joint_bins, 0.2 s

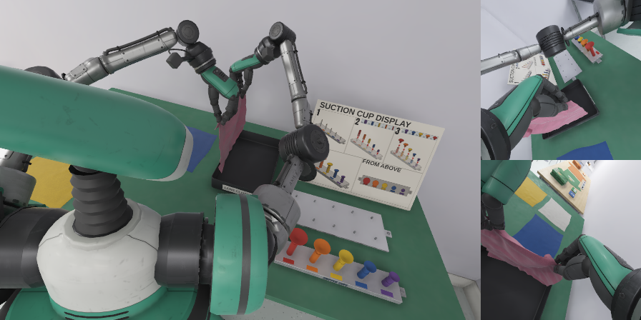R joints 111 36 -55 57 101 -101 -43, 612 -224 262, 0 -1 -100, 32 95 -1, 0, tips 15 36 126, 22 51 126, 3 51 126, -13 47 122, -27 49 109. L joints 126 1 -80 64 129 -80 -39, 443 -169 265, 1 0 -100, 32 95 0, 0, tips 16 -42 125, 23 -54 126, 4 -50 126, -12 -47 122, -28 -49 109. Torso joints 161. Base. Camera -119 -159 619, 74 -11 -67, -4 -99 11

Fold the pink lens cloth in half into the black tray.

128 128 128 128 128 128 128 0 128 128 128 128 128 128 128 128 128 128 128 128 128 128 128 128 128 128 128 128 128 128 0 128 128 128 128 128 128 128 128 128 128 128 128 128 128 128 128 128 128 128
